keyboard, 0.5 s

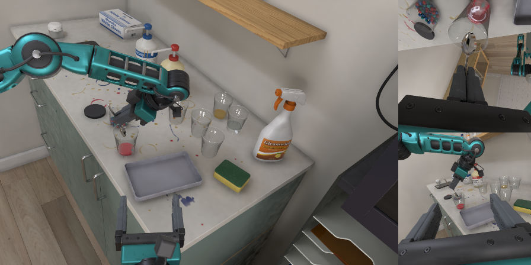R -18 495 345, -13 0 99, 99 0 13, 88. L -133 542 652, -68 72 16, -2 20 -98, 6. Camera 689, 10 65 75, 99 -16 0

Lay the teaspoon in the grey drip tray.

L> d1 s1 j1 x6
